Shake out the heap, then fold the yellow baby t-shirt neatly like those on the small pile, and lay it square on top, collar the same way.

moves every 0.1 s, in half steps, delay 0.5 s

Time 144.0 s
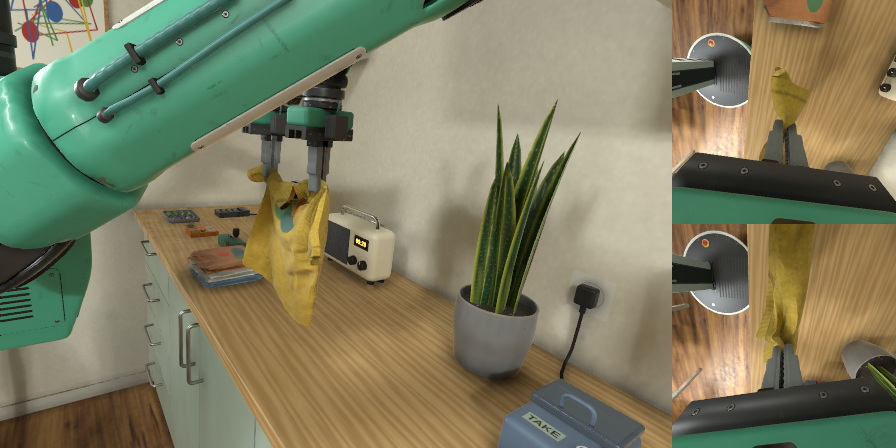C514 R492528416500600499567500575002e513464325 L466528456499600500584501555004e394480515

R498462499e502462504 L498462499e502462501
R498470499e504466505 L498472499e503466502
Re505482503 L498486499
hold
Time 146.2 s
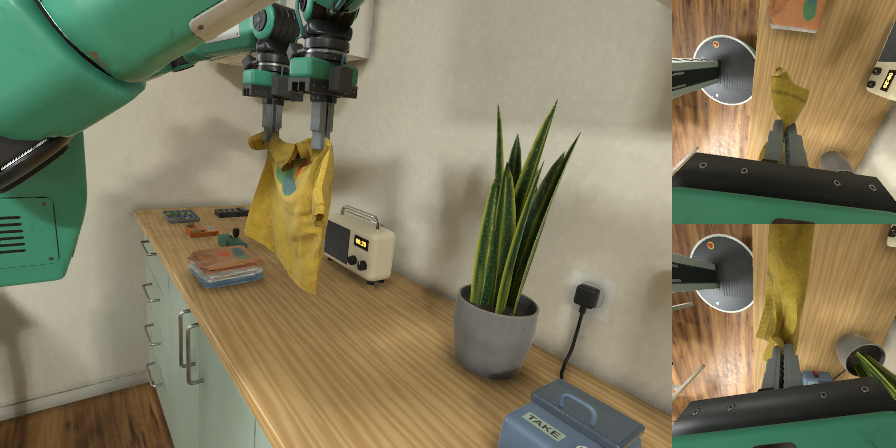C514 R493511415500600499567500575002e514447325 L466512457499600500584501555004e394463515

R392640431e518526464 L393640430e463544536
R408614439 L408614439
R464536475 L463536476
R547436530 L547436530
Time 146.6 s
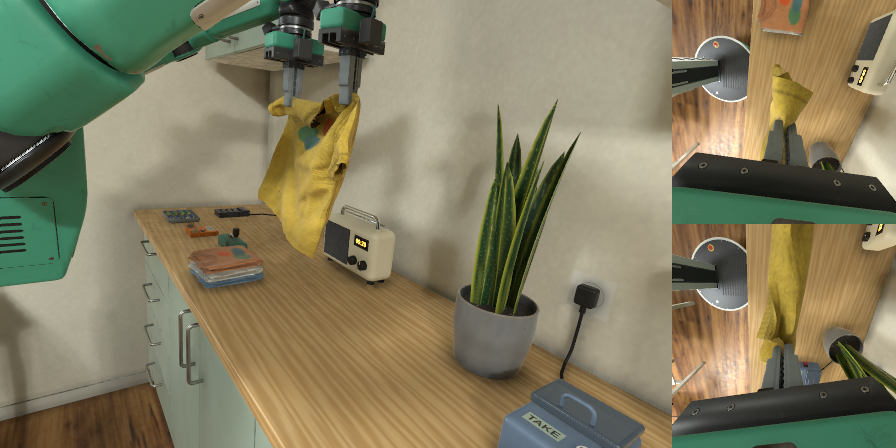C514 R502493421500600499567500574002e511443328 L474493463499600500584501555004e396457511

R608362569e484478540 L606362568e540458466
R591378558 L591378558
R535448520 L534448521
R453550470 L454550471
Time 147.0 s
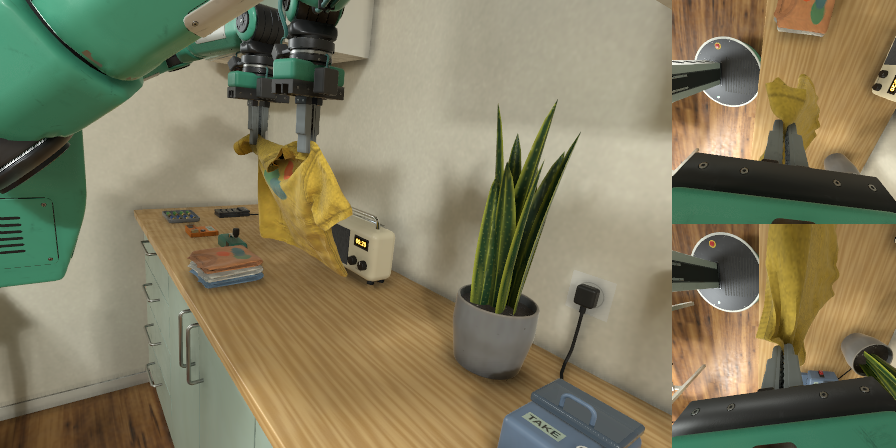C514 R486513410501600500566499575002e513446322 L458514453500600501584500555004e391463516

R392630431e518526464 L393630430e463542536
R400624434e515524472 L399624436
R452558467 L449560468
R510506506 L508506505
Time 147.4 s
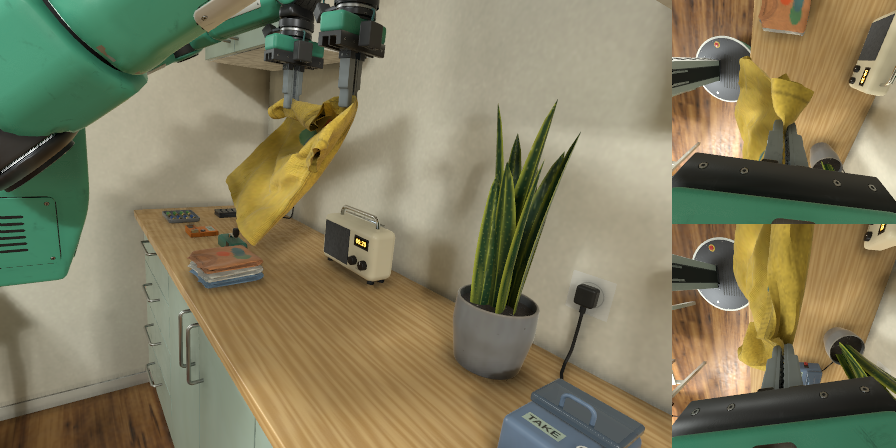C514 R503494421499600499567501574002e511443328 L475494464498600499584502555004e396457511

R546488529 L544486528
R541484526 L542484524
R516490508 L517490511
R498494496
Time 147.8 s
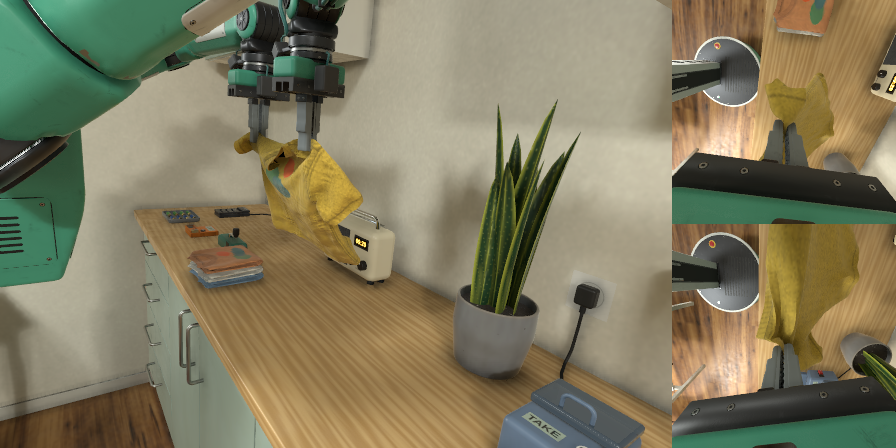C514 R486513410501600500566499575002e513446322 L458513453500600501584500555004e391462516

hold
hold
hold
hold
